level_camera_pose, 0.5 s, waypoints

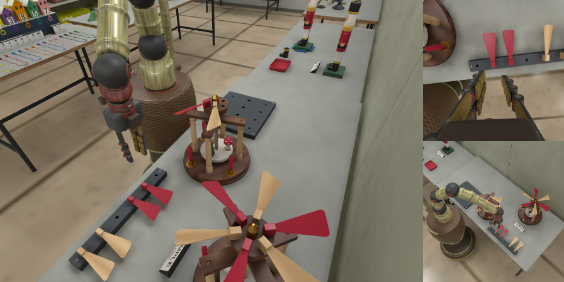R -257 532 557, -5 100 4, -56 1 -83, 34. Base. Camera 726, -2 66 75, 100 3 0
R436633389495600504444501417034 B500500500

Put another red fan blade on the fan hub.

R437673390494600503459500409034
